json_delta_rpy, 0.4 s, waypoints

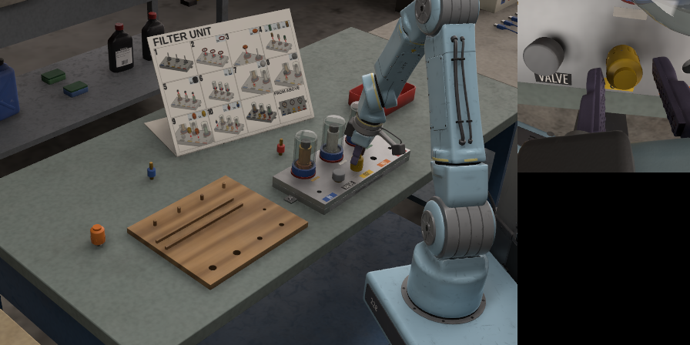R 82 -420 919, 13 -13 -98, -67 -75 1, 39. Base. Camera 802 1040 1918, -26 -80 -55, -96 29 4

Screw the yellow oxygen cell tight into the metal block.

{"arm": {"position": {"x": -9.6, "y": 2.9, "z": 0.0}, "rotation": {"roll": 0.1, "pitch": 0.2, "yaw": 32.9}, "grip": 0.48}, "base": {"forward": -0.2, "left": -0.1, "turn_left": 0.0}}
